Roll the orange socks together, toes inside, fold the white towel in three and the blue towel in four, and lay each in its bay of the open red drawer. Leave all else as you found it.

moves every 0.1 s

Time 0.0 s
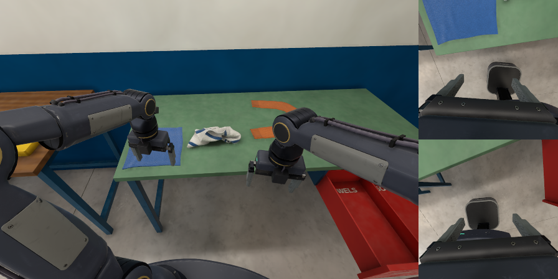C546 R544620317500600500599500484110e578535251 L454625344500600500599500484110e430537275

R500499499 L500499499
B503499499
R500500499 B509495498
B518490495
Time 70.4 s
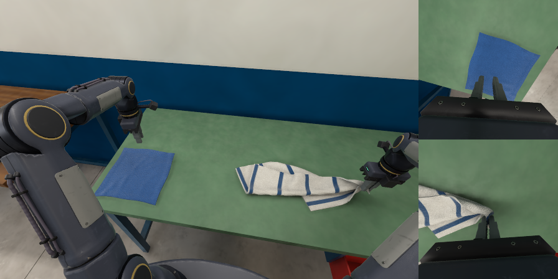C546 R645654334500600500599500484004e603559278 L430631377500600500509500400020e424551301

hold
hold
L521504497500502500500
L543508495500504500503
L553510495500506500500
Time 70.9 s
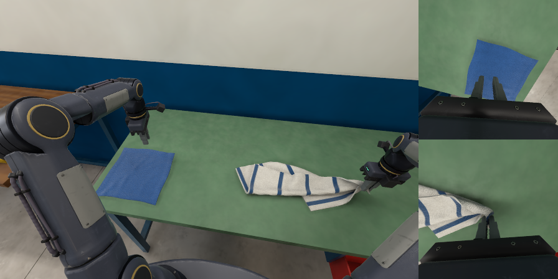C546 R645653334500600500599500484004e603559278 L439633376500600500506500400020e427550302

L551509495500506500504
L551509495500506500500
L552510495501506500505
L552510494500506500500
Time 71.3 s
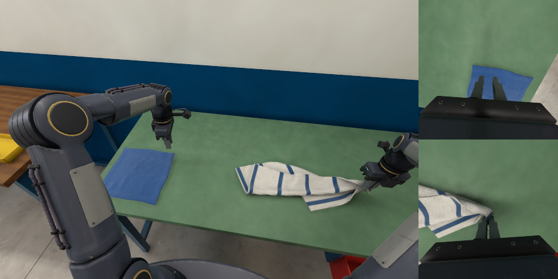C546 R645654334500600500599500484004e603559278 L461638374500600500497500400020e434551306

L550510494500505500506
L551510495500505499500
L551509495500506499500
L550509495500506500500
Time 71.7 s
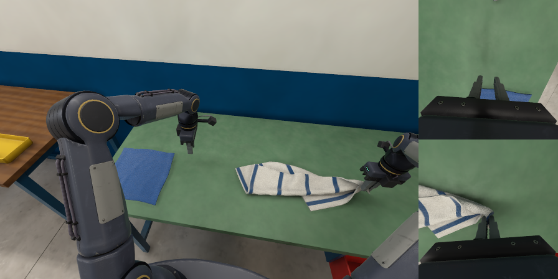C546 R645654334500600500599500484004e603559278 L484642372500600500489500401026e443553312

L551510495501506500500
L550510495501506500500
L551510495500506499503
L552510495500505499500
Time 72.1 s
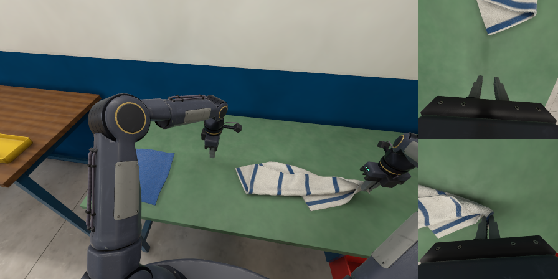C546 R645654334500600500599500484004e603559278 L507647371500600500480500402026e457558318

L549509495500505500504
L551510494500506500500
L550510495501506499505
L550510495501506499500
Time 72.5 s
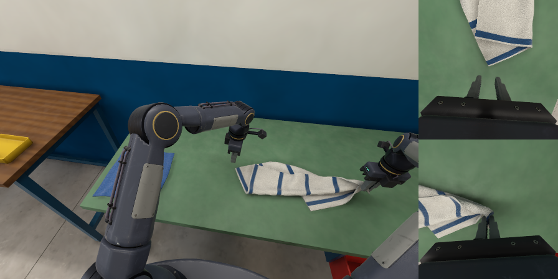C546 R645654334500600500599500484004e603559278 L529651369500600500472500404031e472566322

L550509495500506500500
L551510495500505500500
L546509495501505499500
L528505497
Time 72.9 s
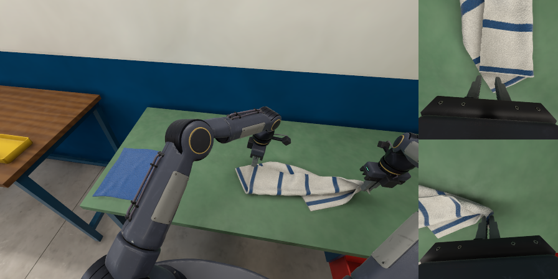C546 R645654334500600500599500484004e602559277 L551656367500600500464500407031e489577322

L508501499
L499499500500500500500
L498499499
hold
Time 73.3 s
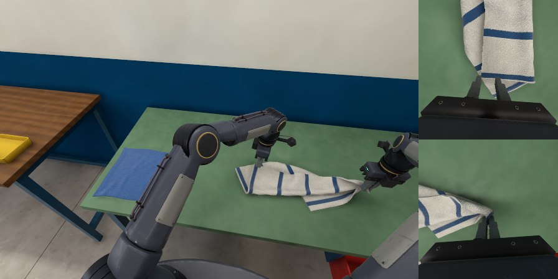C546 R645654334500600500599500484004e602558278 L553656367499600500463500407031e492579322

hold
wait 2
L498499500
L497499500
L497499500
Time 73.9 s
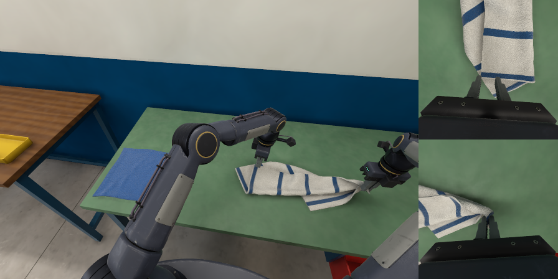C546 R645654334500600500599500484004e602559278 L553656367499600500463500407031e491579322

hold
hold
R497500500 L499508498
R495501501 L498516496
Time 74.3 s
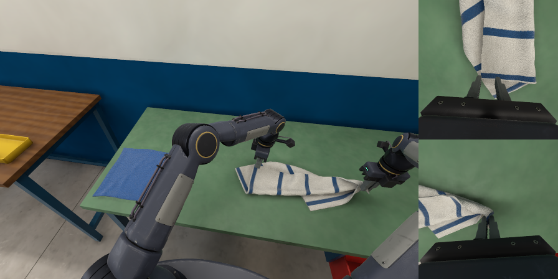C546 R644654334500600500599500484004e602559278 L552659367499600500463500407031e491579322

R494502501 L497520495500501499500
R494502501 L498519496
L499516497
R498499499 L500511498
